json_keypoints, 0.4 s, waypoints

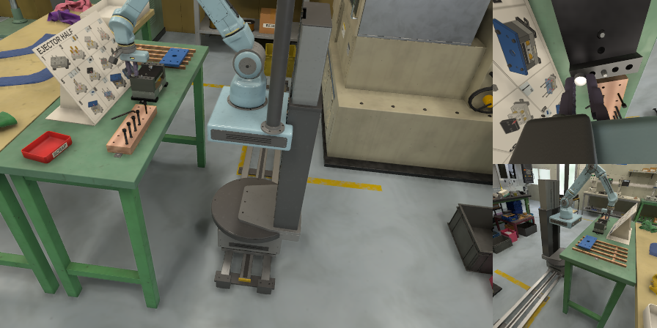R 532 29 940, 0 0 -100, -100 -1 0, 16. Base. Camera -92 1323 1597, 8 -77 -63, -99 -14 4
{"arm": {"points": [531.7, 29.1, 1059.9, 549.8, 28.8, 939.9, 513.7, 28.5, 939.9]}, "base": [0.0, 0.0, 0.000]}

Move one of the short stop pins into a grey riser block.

{"arm": {"points": [531.7, 29.2, 1056.0, 541.8, 28.7, 936.0, 521.8, 28.6, 936.0]}, "base": [0.0, -0.1, 0.000]}
